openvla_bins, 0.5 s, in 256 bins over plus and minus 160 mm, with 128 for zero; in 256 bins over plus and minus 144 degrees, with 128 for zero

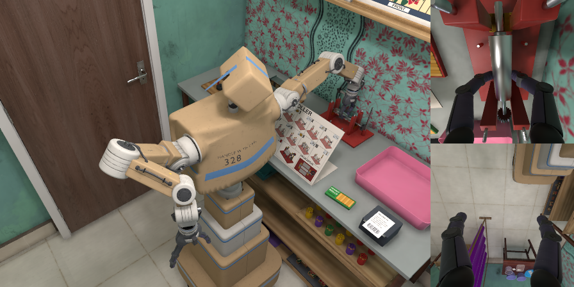R -83 370 1227, 1 72 69, 80 -42 42, 126, tips 0 -74 146, 0 74 147. L 705 -152 1956, 2 73 69, 81 -41 41, 26, tips 0 22 145, 0 -21 146. Base. Camera 1345, -2 -72 -69

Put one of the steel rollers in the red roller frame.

128 128 128 128 128 128 255 128 128 128 128 128 128 129 135 135 128 128 128 23 128 128 128 128 128 128 128 128 128
